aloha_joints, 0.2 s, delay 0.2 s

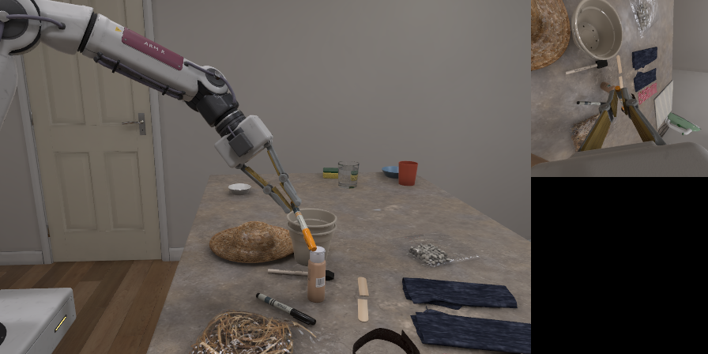R joints -25 18 98 -42 43 -28, 618 137 181, 59 -23 -77, 78 -10 62, 11. Camera 537 -625 428, 4 97 -25, 100 -5 0
[-0.433, 0.318, 1.705, -0.735, 0.748, -0.495, 0.07]

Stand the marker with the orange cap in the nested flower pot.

[-0.419, 0.318, 1.530, -0.601, 0.656, 0.254, 0.00]
